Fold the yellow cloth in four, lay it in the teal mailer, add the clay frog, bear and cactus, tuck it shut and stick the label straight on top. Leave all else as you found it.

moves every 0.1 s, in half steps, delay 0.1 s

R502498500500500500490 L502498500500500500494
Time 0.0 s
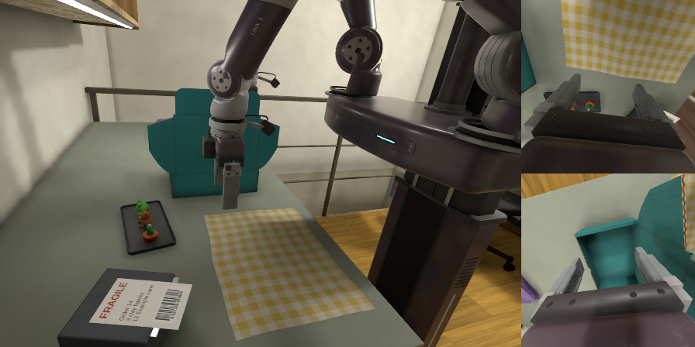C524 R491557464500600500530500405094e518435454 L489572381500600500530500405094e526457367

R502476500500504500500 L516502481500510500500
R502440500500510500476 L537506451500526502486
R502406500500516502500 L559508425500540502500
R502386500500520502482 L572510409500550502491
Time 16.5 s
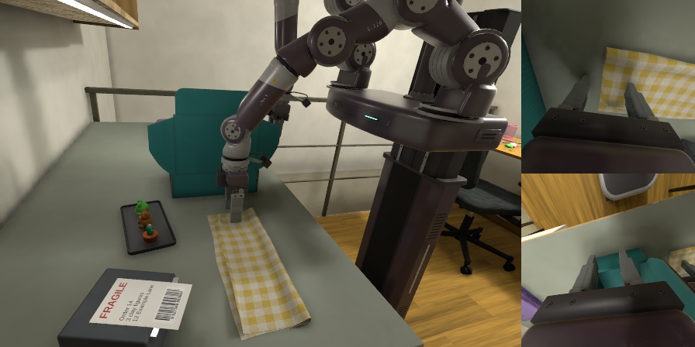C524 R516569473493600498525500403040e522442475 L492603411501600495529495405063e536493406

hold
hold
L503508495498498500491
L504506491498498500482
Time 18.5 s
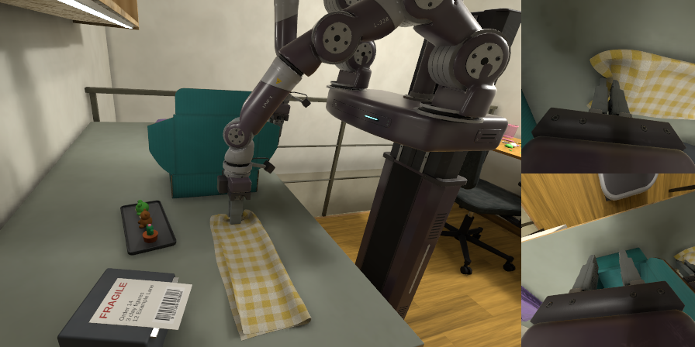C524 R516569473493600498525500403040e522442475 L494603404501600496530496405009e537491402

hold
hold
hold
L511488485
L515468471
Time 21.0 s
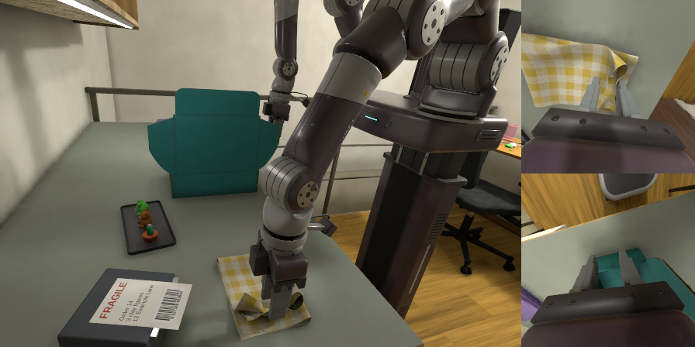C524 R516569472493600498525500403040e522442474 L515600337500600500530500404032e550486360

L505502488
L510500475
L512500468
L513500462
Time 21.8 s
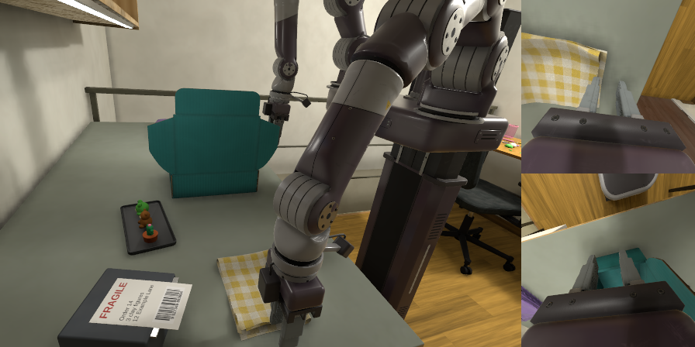C524 R516569472493600498525500403040e522442474 L519600325500600500530500404032e553489354

L492432533498494500500
L487428553499488502500
L483428570499480504500
L480432582499474504500e509440560
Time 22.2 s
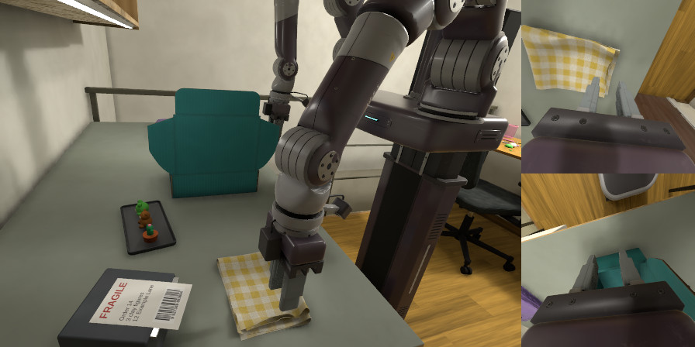C524 R516569473493600498525500403040e522442474 L517586333498600498536499407032e554477359

L479436586499472504500
L480438584499474504500
L483448570499478504500
L487460553500484502500
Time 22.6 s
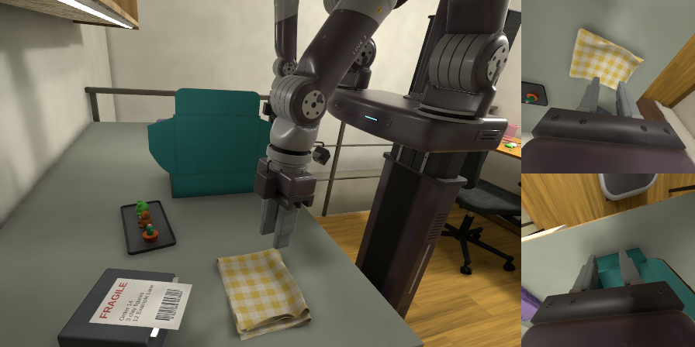C524 R516569473493600498525500403040e522442474 L512572350495600495554499416032e556463372

L493478531500490502500
hold
L500498502502500500500
hold
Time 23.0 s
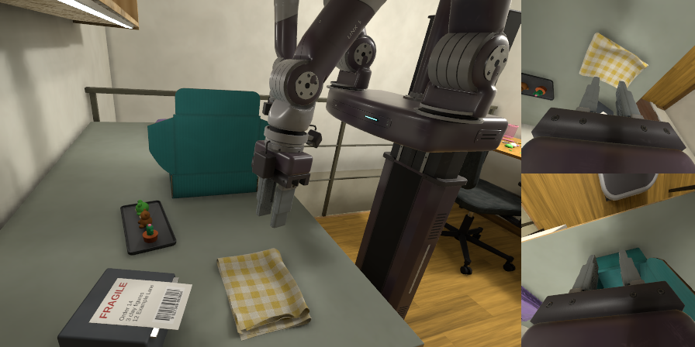C524 R516569473493600498525500403040e522442474 L511569356494600495559499419032e558459377

hold
L502498501 B500499499
B502494490
B505486475
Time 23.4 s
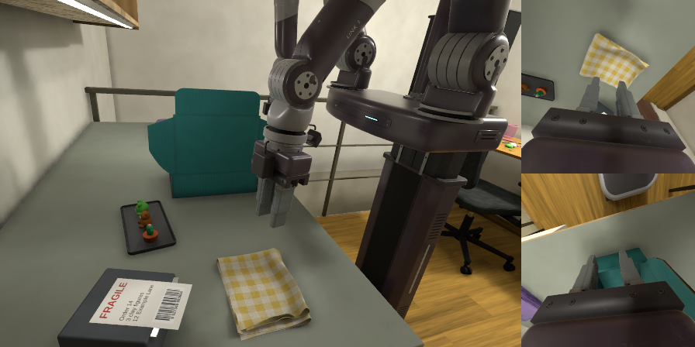C524 R516569473493600498524500403040e522442475 L511569356494600496558500419032e557459377

B507476458
B509468445
B510464438
B510464438
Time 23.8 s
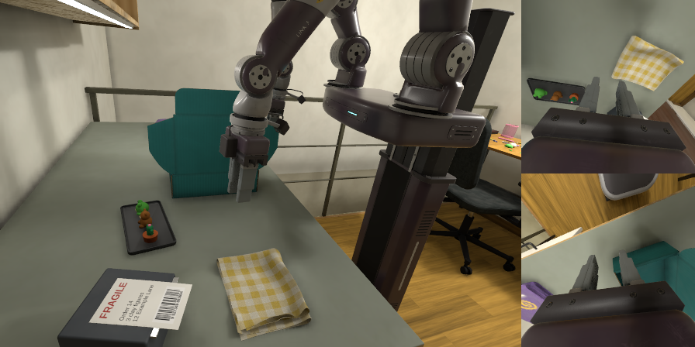C524 R514569495493600499511500401040e520442493 L493569380494600496546500411032e544459391

B510467442
B508473453
B505481468
B502492485
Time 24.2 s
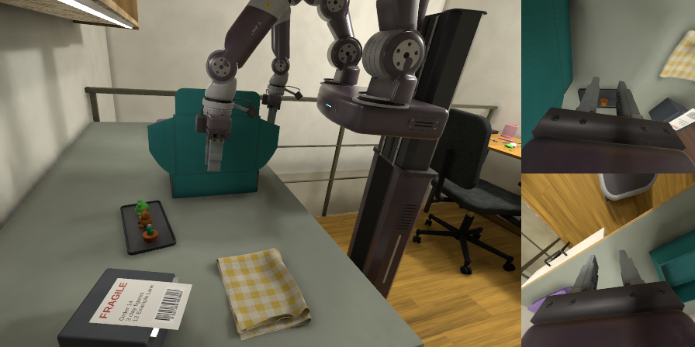C524 R516569521493600500495499400040e522442518 L476568411493600497532499405032e528459415

hold
hold
hold
hold
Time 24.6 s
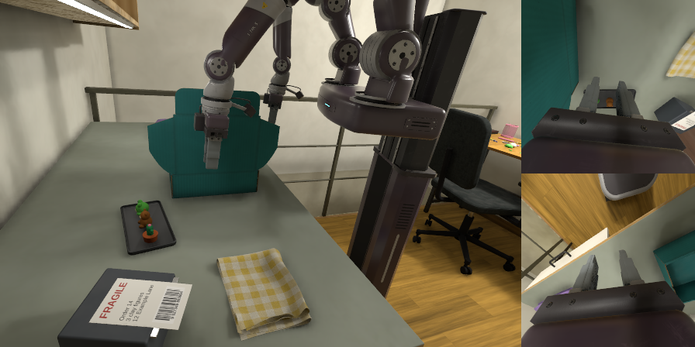C524 R517569521493600501493500400040e522442522 L475569412493600498530500405032e526459418

hold
hold
hold
hold
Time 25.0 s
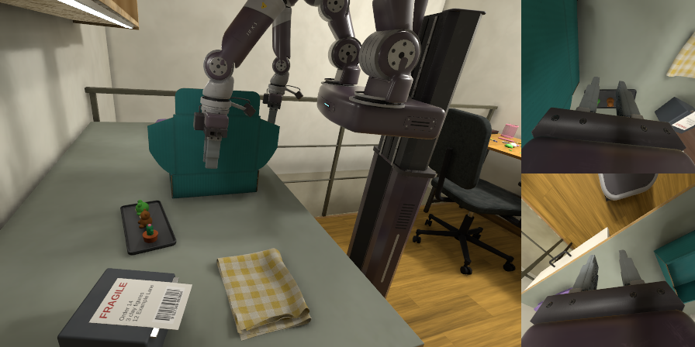C524 R516569522493600500493500400040e522442522 L475568413493600497530500405032e526459418

L532478512
L563456527
L586442538
Re502500500 L598436543501500498503e575428520
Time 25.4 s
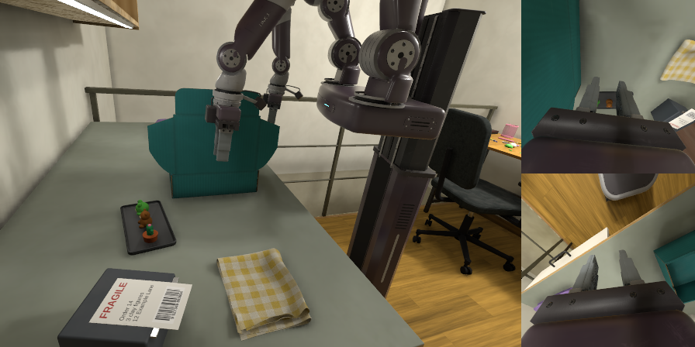C524 R516569522493600500493500400040e522442522 L484562416493600497530500405032e532454420

L602434544
L602434544503500495500
L599434549
L596436554
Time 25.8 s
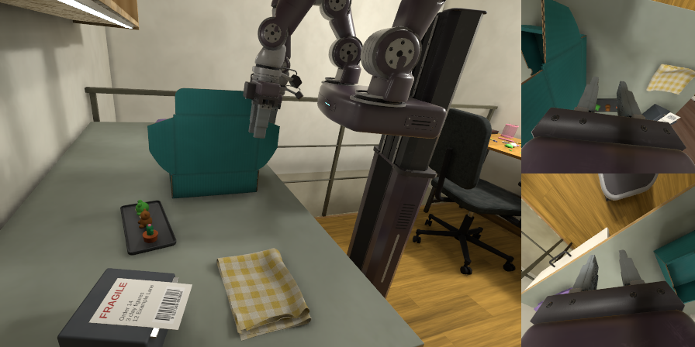C524 R516569522493600500493500400040e523442522 L503550424493600498530500405035e551439424

L588442568500500494500
L575448584502500493503
L551462601
L523482614
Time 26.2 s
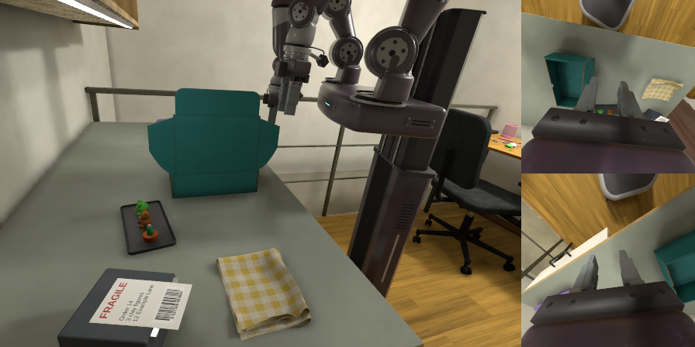C524 R516569522493600500493500400040e523442522 L523536441494600498530500405038e565424426

L488506615503500495500
L457528606
L432548588505500495500
L418562567
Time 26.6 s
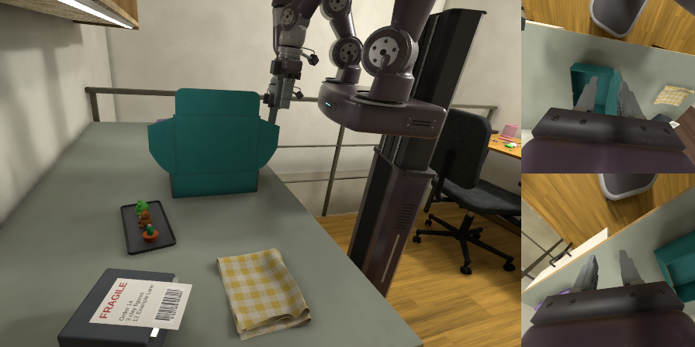C524 R516569522493600500493500400040e523442522 L518539464497600497530498405038e557426437

L408570544
L407572530504500501500
L405574524504500501500
L405576522
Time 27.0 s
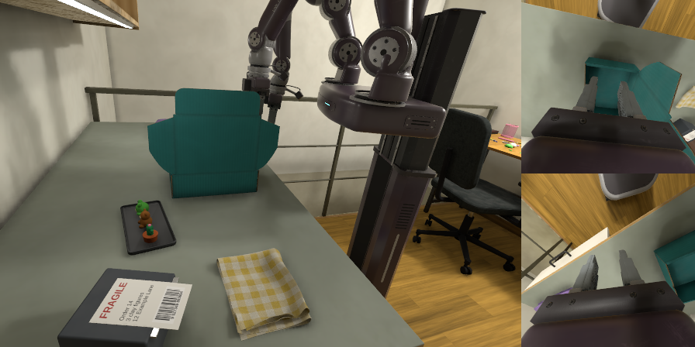C524 R516569522493600500493500400040e523442522 L499554474499600499531499405038e537439449

L402576521502498501500
L406574520502500501503
L416564518502500501500
L431552514
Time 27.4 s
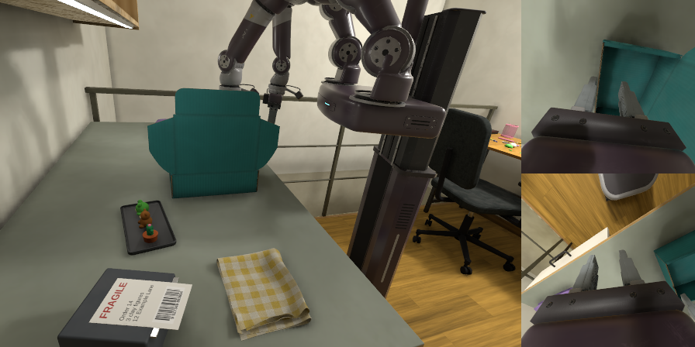C524 R516569522493600500493500400040e523442522 L478571479501600500531499405041e519458455

L461530508
hold
hold
hold
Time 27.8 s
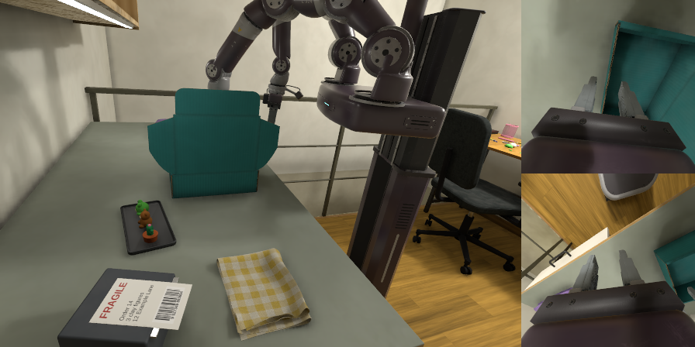C524 R516569522493600500493500400040e523442522 L471576481500600500531500405041e513469457

hold
hold
L501500498
hold
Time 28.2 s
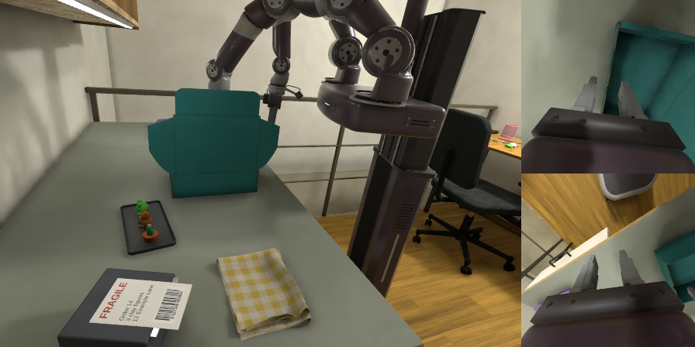C524 R516569522493600500493500400040e523442522 L471576481500600500531500405041e513468457

hold
hold
L511516493500498500495
L518534491500498500489
L518542491500498500500
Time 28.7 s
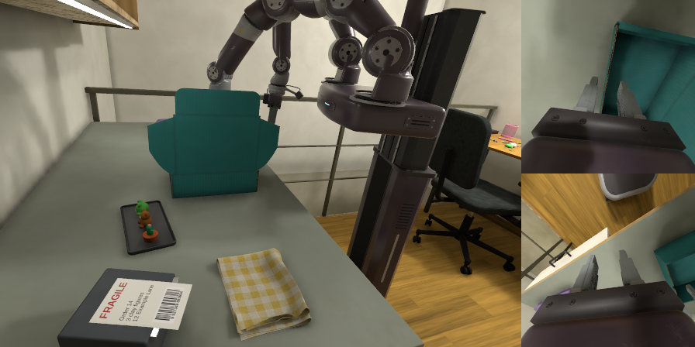C524 R516569522493600500493500400040e523442522 L472579480500600500532500405030e513469457

L513540495500498500494
L507536496
L504532499500500502486
L502520500
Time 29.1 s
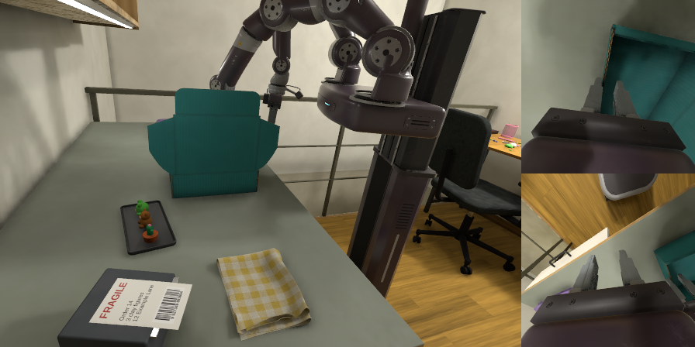C524 R516569522493600500493500400040e523442522 L474588479500600500533500406011e512475457

L501508498500500500490
hold
L501502498
hold
hold
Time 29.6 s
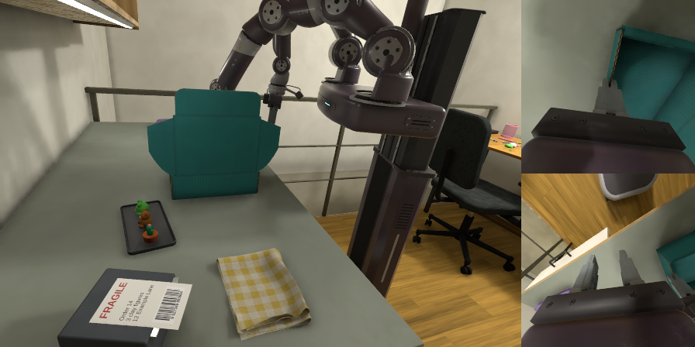C524 R516569522493600500493500400040e523442522 L474590479500600500533500406002e512477458

L515502496500516500500
L530502494500536500500
L541502490500548500500
L545502484500554500500
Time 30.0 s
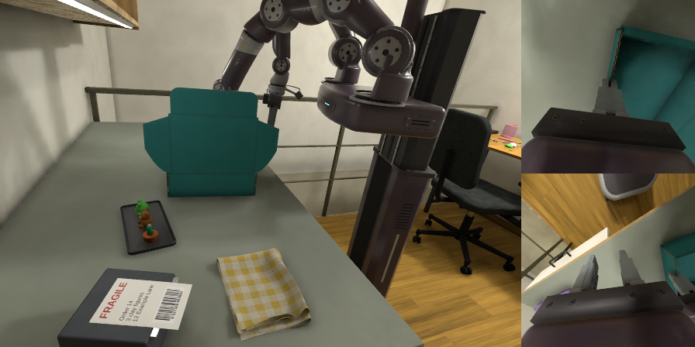C524 R516569522493600500493500400040e523442522 L476590479500600501521501402002e513476458

L545502476498562500500
L546502470498566499500
L544502462498570499500
L542502454500574498500
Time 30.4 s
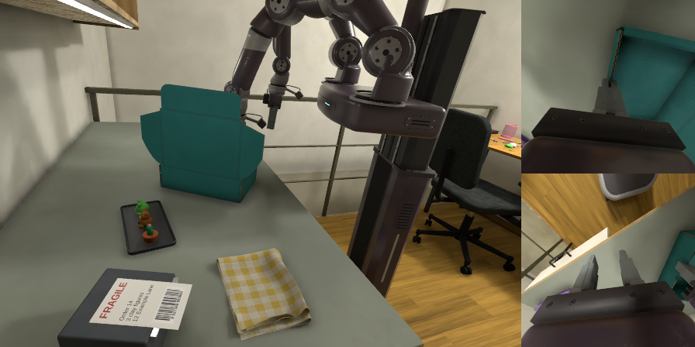C524 R516569522493600500493500400040e523442522 L486590473499600501470500405002e515471456

L537502445500578498500
L530502439498580499500
L518502435498582499500
L510504433498580499500
